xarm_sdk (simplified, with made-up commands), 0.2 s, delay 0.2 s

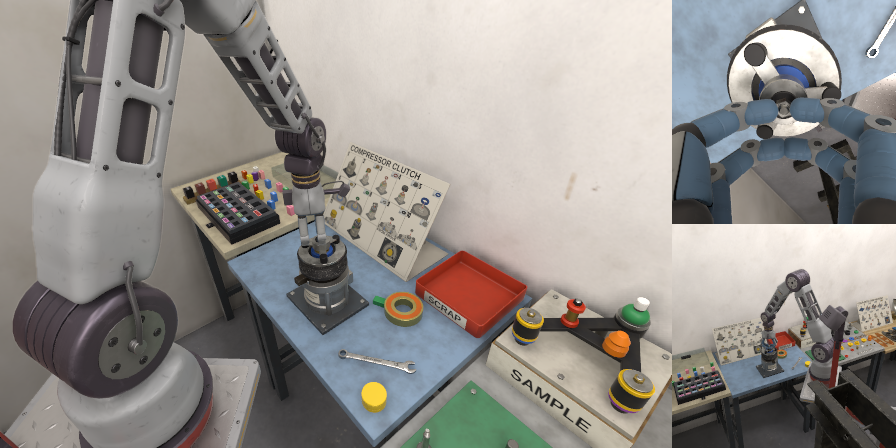R 652 -186 207, 1 0 -100, -98 -19 -1, 8, tips 18 -12 131, 18 13 131, -18 6 130, -18 -6 130. Base. Camera -16 -313 709, 82 9 -56, 7 -100 -6
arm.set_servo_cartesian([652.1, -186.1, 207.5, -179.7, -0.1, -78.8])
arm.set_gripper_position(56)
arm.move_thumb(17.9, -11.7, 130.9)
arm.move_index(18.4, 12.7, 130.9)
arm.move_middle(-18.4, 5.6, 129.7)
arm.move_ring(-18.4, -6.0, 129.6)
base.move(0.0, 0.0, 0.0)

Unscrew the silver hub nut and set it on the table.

arm.set_servo_cartesian([639.6, -196.7, 206.6, -179.7, -0.2, -24.1])
arm.set_gripper_position(0)
arm.move_thumb(18.1, -2.8, 125.2)
arm.move_index(18.4, -2.6, 122.1)
arm.move_middle(-18.4, -7.0, 121.9)
arm.move_ring(-18.4, 6.3, 121.7)
